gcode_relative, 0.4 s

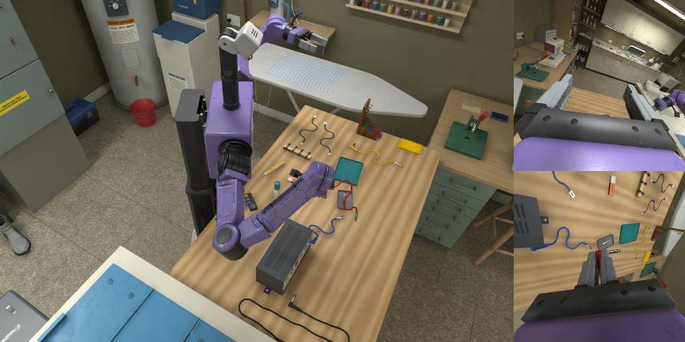R 383 -283 263, 19 47 -86, 13 86 50, 11. L 393 245 525, 83 -55 -10, -52 -83 19, 94. Base. Camera 166 -1108 1267, -1 67 -74, 100 2 0

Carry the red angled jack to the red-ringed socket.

T1 G91 G1 X3.5 Y-62.3 Z-7.5 A-13.0 B-2.3 C24.0 S0.4
